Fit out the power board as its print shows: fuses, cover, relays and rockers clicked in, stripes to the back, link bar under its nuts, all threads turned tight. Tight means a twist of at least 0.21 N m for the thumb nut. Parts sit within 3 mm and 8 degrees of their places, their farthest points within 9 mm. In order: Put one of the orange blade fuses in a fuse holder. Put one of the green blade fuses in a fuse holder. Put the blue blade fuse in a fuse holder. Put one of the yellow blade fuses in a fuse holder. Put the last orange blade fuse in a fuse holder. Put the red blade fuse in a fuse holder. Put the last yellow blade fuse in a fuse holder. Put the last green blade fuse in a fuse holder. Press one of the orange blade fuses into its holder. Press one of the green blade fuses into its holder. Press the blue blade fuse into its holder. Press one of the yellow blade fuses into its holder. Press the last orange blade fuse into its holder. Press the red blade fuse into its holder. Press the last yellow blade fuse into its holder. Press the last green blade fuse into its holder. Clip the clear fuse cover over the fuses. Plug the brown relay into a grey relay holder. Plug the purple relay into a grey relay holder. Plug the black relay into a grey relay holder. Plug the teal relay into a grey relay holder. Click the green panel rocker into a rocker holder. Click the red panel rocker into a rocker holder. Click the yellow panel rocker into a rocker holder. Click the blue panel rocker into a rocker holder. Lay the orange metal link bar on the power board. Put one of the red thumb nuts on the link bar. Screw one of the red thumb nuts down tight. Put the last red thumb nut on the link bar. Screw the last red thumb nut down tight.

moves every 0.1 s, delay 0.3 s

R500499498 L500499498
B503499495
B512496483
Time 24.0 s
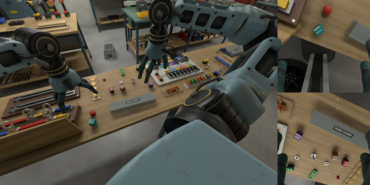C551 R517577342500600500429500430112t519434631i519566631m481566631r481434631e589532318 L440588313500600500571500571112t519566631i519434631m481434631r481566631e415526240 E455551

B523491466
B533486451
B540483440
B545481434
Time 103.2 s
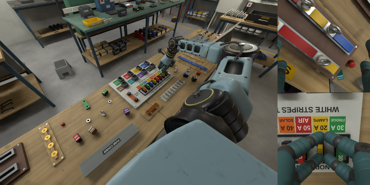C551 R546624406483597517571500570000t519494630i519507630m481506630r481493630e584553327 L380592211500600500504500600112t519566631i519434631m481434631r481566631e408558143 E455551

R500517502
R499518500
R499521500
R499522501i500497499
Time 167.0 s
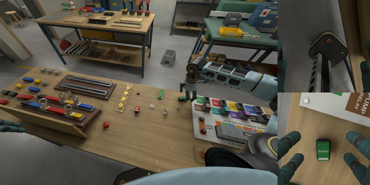C551 R575629350514599501505500400062t519461631i519539631m481539631r481461631e613560290 L386592272500600500551500586112t519566631i519434631m481434631r481566631e378558198 E484550

R501508499t500512500i500488500m500488500r500512500
R500504499t500511500i500488500m500488500r500512500
Rt500506500i500495500m500494500r500505500
R500499499t500503500i500495500m500495500r500505500
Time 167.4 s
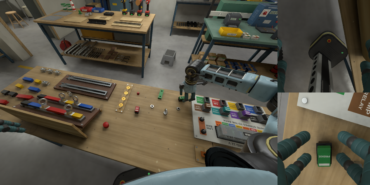C551 R575634351514599500504500400030t519478631i519524631m481524631r481476631e612561290 L386592271500600500551500586112t519566631i519434631m481434631r481566631e378558198 E484550

R501497499t500506498i500492498m500491497r500508498
R501492499t500512495i500483493m500482492r500517493
R500477499t500499500i500500501m500498499r500502500
R501461499500499500500i500505502m500499500r500502500
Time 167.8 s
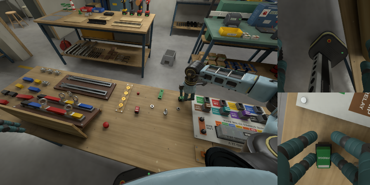C551 R575634351514599500504500400014t519485631i519515631m481517631r481483631e612562290 L386592272500600500551500586112t519566631i519434631m481434631r481566631e378558198 E484550

R507454499500492500500
R517457499500483500500
R531472499500469500500m500497500r500504500
R544486500500456500500
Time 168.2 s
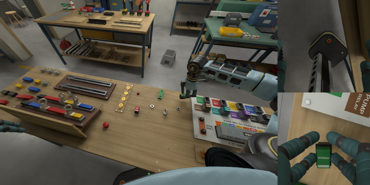C551 R576625351514599501505500400011t519486630i519513630m481517631r481482631e613560289 L386592271500600500551500586112t519566631i519434631m481434631r481566631e378558198 E484550

R554496500500445500500m500496499r500504499
R558499500500440500500r500504499
R556502500500441499500r500505498
R550505500501447499500m500495498
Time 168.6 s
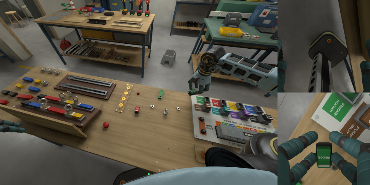C551 R590616351511599507553500415014t519484631i519515631m481517632r481483632e619554279 L386593272500600500551500586112t519566631i519434631m481434631r481566631e378558198 E484550

R537514500501461499500
R524522499501474500500m500494498r500505498
R512520499500487500500
R505512499m500494498
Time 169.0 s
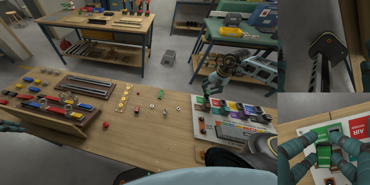C551 R606617352505599512591500460014t519484631i519515631m481517632r481484632e622552272 L386592272500600500551500586112t519566631i519434631m481434631r481566631e377558199 E484550

R501505499m500493498r500506498
hold
hold
Rm500493498
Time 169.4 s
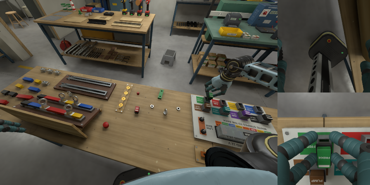C551 R611623352503599513597501475014t519484631i519515631m481517632r481483631e622552271 L386592272500600500551500586112t519566631i519434631m481434631r481566631e377558198 E484550

Rm500492498r500507498
hold
R500500499500499500500r500507497
R500503498m500492497
R500508498r500508497
R500513498m500491497
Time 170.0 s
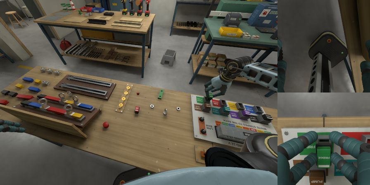C551 R610624352503599513597500475014t519484631i519515631m481517632r481483632e622552271 L386592272500600500551500586112t519566631i519434631m481434631r481566631e377558199 E484550

R500515499
R500517500
R500517500m500491497r500509497
R500517500
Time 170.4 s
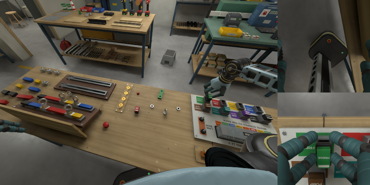C551 R611626351503599513597500476014t519484631i519515631m481516631r481483631e622552271 L386592272500600500551500586112t519566631i519434631m481434631r481566631e377558199 E484550

R500515500m500491497
R500517500r500509498
R501517500
R501515500m500489498
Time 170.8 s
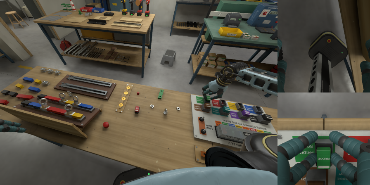C551 R611631352503599513597500476014t519484631i519515631m481516631r481484631e622553273 L386593272500600500551500586112t519566631i519434631m481434631r481566631e378558199 E484550

R501509500501500500500r500508499
R501503499
R501501499m500488498
Rm500487498r500508499
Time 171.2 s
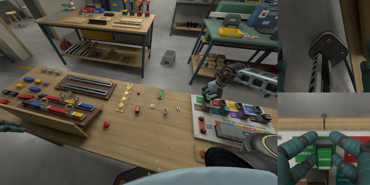C550 R611632353503599513597500476014t519484631i519515631m481517630r481485630e622554275 L386593272500600500551500586112t519566631i519434631m481434631r481566631e378558200 E484550

R500502499
hold
Rr500510498
R500503499500500500500
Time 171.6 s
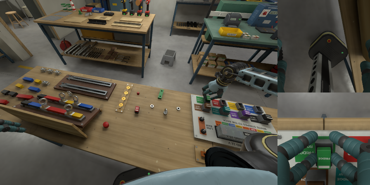C551 R611631352503599514597500476014t519484631i519515631m481516631r481484631e622553273 L386592272500600500551500586112t519566631i519434631m481434631r481566631e377558199 E484550

Rm500487496
hold
R500503499t500494500i500506500m500493496r500504497
R500501499t500483500i500518500m500506498r500490498
R500497499t500477500i500523500m500517498r500479498
R500486499m500521499r500476499
R499475499m500518500r500484500
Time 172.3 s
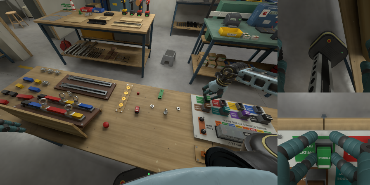C551 R611631352503599514597500476021t519481631i519518631m481517631r481483631e622553273 L386593272500600500551500586112t519566631i519434631m481434631r481566631e378558199 E484550

R492464497
R481459496m500505501e503498494
R463468493500499500500e501501499
R446482491
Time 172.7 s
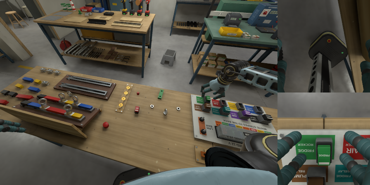C551 R610627351503599514597500476060t519461631i519537631m481535630r481463630e622552271 L386592272500600500551500586112t519566631i519434631m481434631r481566631e377558198 E484550

R431494489
R423498488500499500500
R418500486
R417500486500498501500
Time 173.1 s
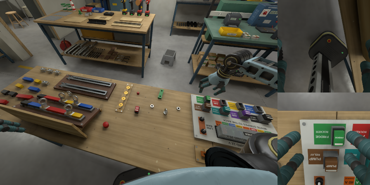C551 R599615350503599514597500477062t519460631i519539631m481540631r481461631e622551270 L386592272500600500551500586112t519566631i519434631m481434631r481566631e377558199 E484550

R417500486e478513543
R418500486499498501500e470513548
R418499486e464513550
R418500486e457514550
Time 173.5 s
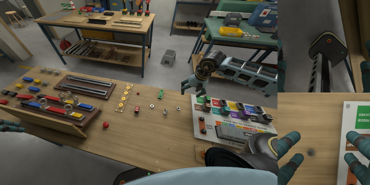C551 R571615345504599514598499478062t519460631i519539631m481540631r481461631e619555280 L386592272500600500551500586112t519566631i519434631m481434631r481566631e377558199 E484550

R418500486500498501500
R418500486
R421500487
R425501487500499501500
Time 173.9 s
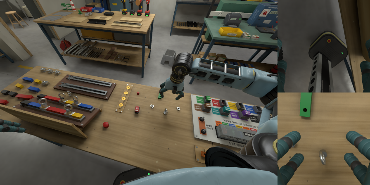C551 R537615340504599514598499479062t519460631i519539631m481540631r481461631e602561302 L386592272500600500551500586112t519566631i519434631m481434631r481566631e378558198 E484550

R438509489
R454519491500499501500
R474529495
R490534498
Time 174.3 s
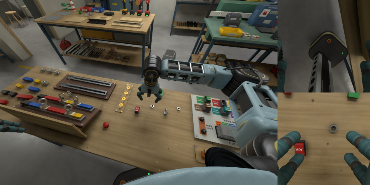C551 R512615336504599513598499481062t519460631i519539631m481540631r481461631e585564312 L386592271500600500551500586112t519566631i519434631m481434631r481566631e378558198 E484550

R499528499
R502518499
R502508500
hold
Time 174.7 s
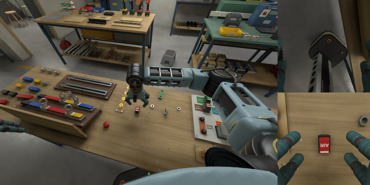C551 R500626334503599513598499482062t519460631i519539631m481540631r481460631e574570315 L386592271500600500551500586112t519566631i519434631m481434631r481566631e378558198 E484550

hold
hold
hold
hold
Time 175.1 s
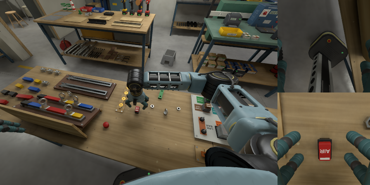C551 R500629334503599513598500482062t519460631i519539631m481540631r481460631e574571315 L386592271500600500551500586112t519566631i519434631m481434631r481566631e378558198 E484550

hold
R503500499
hold
hold
R501499500
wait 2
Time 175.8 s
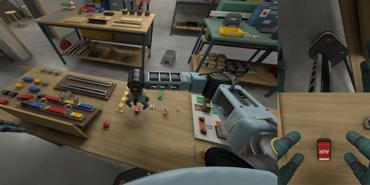C551 R500629334503599513598500482062t519460631i519539631m481540631r481460631e574571315 L386592271500600500551500586112t519566631i519434631m481434631r481566631e378558198 E484550

R501504499t500512500i500488500m500488500r500512500
R501509499
R501513499t500512500i500488500m500488500r500512500
R501513500t500512500i500488500m500487500r500512500
R501509500t500512500i500488500m500487500r500512500
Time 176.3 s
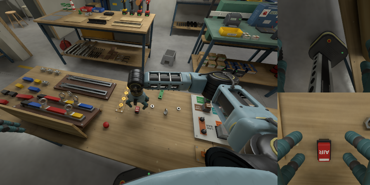C551 R500630334503599513598500482052t519466631i519534631m481535631r481465631e574571315 L386592271500600500551500586112t519566631i519434631m481434631r481566631e378558198 E484550

Rt500505500i500492500m500492500r500508500
Rt500510497i500484495m500484495r500515496
Rt500503500i500496500m500496500r500504500
R501497499t500509497i500486495m500484494r500514495
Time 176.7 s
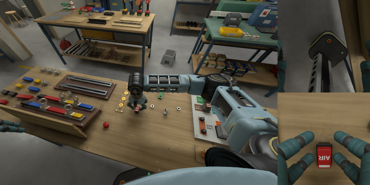C551 R500634334503599513598500482021t519482631i519519631m481519632r481480631e574573315 L386592271500600500551500586112t519566631i519434631m481434631r481566631e378558198 E484550

R501491499t500517492i500475486m500469483r500530484
R501476500t500520488i500470480m500464477r500535478
R503461500t500493504i500511505m500500501r500501501
R511451500t500491504i500513505m500501501r500501501
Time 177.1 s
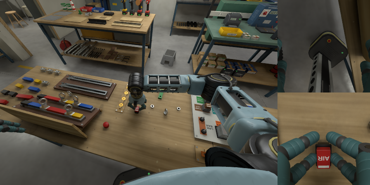C551 R500633334503599513598500482000t519492628i519504626m481515631r481484630e574573315 L386592271500600500551500586112t519566631i519434631m481434631r481566631e378558198 E484550

R521451500i500513505
R539465502r500503500
R556481504500501500500i500503501m500498499r500504499
R569493505
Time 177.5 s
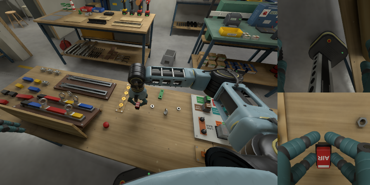C551 R503618335502599514598500482012t519485631i519513630m481517632r481482632e578567315 L386592271500600500551500586112t519566631i519434631m481434631r481566631e378558198 E484550

R576498506t500501500m500497499r500504499
R579500505500501499500m500496499r500504499
R580500506r500505499
R579500505500501499500
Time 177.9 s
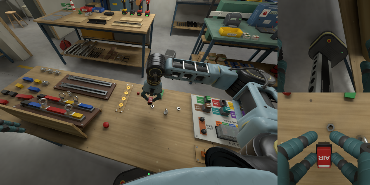C551 R521613336502599514598501481015t519484631i519516631m481518632r481483632e591564310 L386592271500600500551500586112t519566631i519434631m481434631r481566631e378558198 E484550

R578500506m500495498
R578499506500501500500
R578499506500502500500m500494498r500505498
R578500505
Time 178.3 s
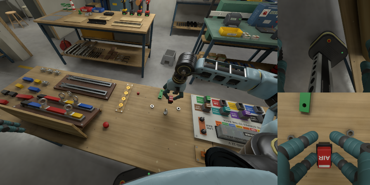C551 R549613339502599514598501480015t519485631i519516631m481518632r481484632e611559293 L386592271500600500551500586112t519566631i519434631m481434631r481566631e378558198 E484550

R578500505m500494498
R578499506500501499500m500493498r500506498e510490467
R578499506e507495473
R577500506500502499500e504496479
